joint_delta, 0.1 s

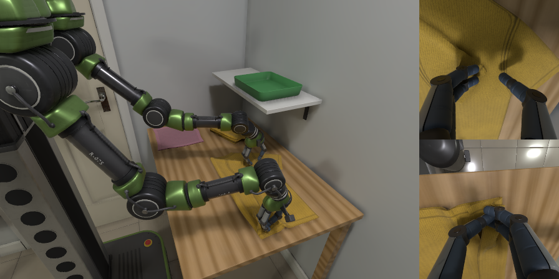R joints 15 20 83 9 -76 164, 595 -346 808, -21 1 -98, -98 -3 21, 0, tips 0 1 142, 12 -1 145, -12 -1 145. L joints -22 40 49 -20 -48 -150, 737 -10 814, 8 0 -100, 100 -1 8, 34, tips 0 26 146, 12 -26 147, -12 -25 147. Torso joints 600. Base. Camera 269 -746 1457, 27 81 -52, 94 -33 -3

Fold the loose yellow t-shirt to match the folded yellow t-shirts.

Rt500530475i500474482m500474482 L495497509517468492500t500500500i500500500m500500500
